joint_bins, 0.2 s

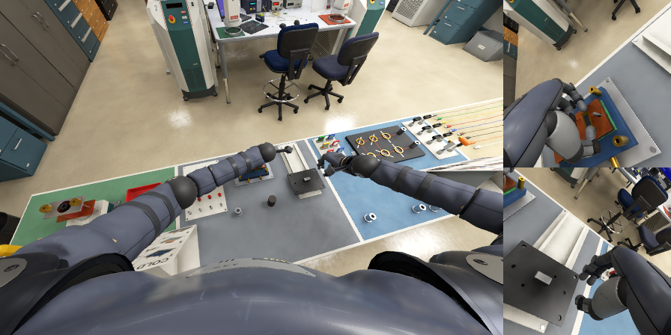R joints 38 67 -71 105 34 -36 47, 489 -318 98, 0 0 -100, 98 21 0, 23, tips 15 28 124, 24 66 126, 6 66 125, -10 40 66, -21 39 59. L joints 43 -1 -70 62 7 -77 75, 563 -34 48, -9 5 -99, -97 -23 8, 15, tips 18 -26 107, 18 -66 108, 6 -45 63, -11 -43 56, -22 -42 51. Torso joints 888. Base. Head 0 59. Camera 118 -1 734, 52 0 -85, -1 -100 0

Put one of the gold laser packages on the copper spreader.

128 128 128 128 128 128 128 61 128 128 128 128 128 128 128 128 128 128 128 128 128 128 128 124 133 127 136 120 134 137 0 128 128 128 128 128 128 128 128 128 128 128 128 128 128 128 128 128 128 128 128 128
